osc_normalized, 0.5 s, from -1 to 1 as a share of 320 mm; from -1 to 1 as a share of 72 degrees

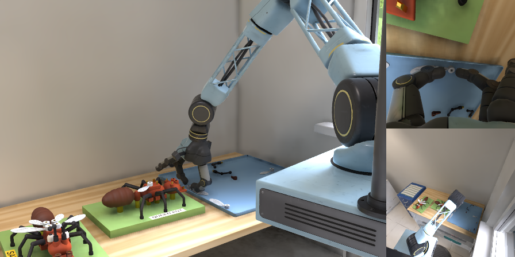R 759 -174 796, 25 -1 -97, 97 -2 25, 21, tips 0 -23 158, 30 125 157, 0 21 160, -30 125 157. Camera -353 921 1361, 69 -69 -23, -71 -70 -2

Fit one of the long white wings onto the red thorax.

[0.009, -0.001, -0.006, 0.007, 0.006, 0.013, 0.79, 0.000, 0.014, 0.001, 0.000, 0.000, 0.000, 0.000, -0.010, -0.001, 0.000, 0.000, 0.000]
